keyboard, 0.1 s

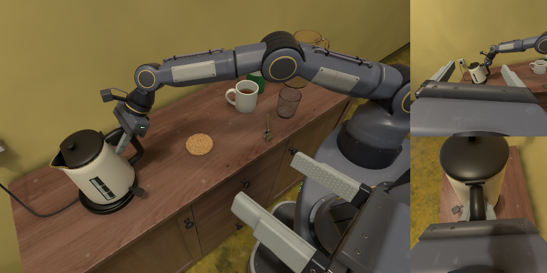R -277 535 416, -55 74 -39, -58 0 82, 24. L 66 234 125, -70 7 71, 68 39 63, 110. Camera 1498, -4 77 63, 100 5 0

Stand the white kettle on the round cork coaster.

R> d3 r10 w1 x24
